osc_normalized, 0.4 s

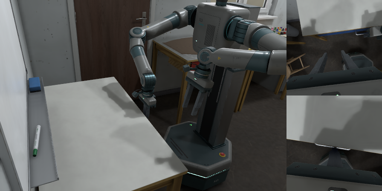R 550 97 696, 0 0 -100, 0 -100 0, 0. L 471 368 917, 18 0 -98, 0 -100 0, 60. Base. Camera 1068 1043 1469, -40 -77 -49, -90 44 5

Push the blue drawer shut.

[0.021, 0.000, 0.000, 0.000, 0.000, 0.000, 0.99, 0.000, 0.000, 0.000, 0.000, 0.000, 0.000, 0.06, 0.000, 0.000, 0.000]
